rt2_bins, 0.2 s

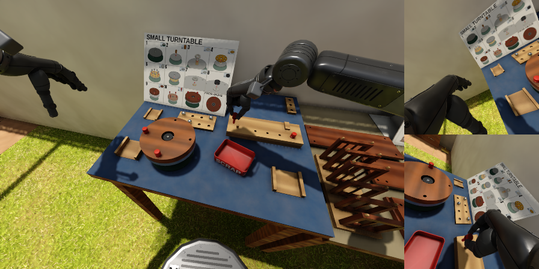R 542 -59 130, 1 0 -100, 67 74 1, 4, tips 15 33 124, 16 58 125, 7 45 63, -10 42 56, -22 42 51. L 463 418 222, 0 0 -100, -100 0 0, 96, tips 15 12 123, 21 -106 124, 4 -106 125, -13 -107 122, -28 -104 102. Base. Head 6 40. Camera 155 10 465, 65 7 -76, 10 -100 -1

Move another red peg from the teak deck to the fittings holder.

0 131 81 123 128 128 128 255 128 128 128 128 128 128 128 128 128 128 128 128 128 128 128 128 128 128 128 128 128 0 128 128 128 128 128 128 128 128 128 128 128 128 128 128 128 128 128 128 128 128
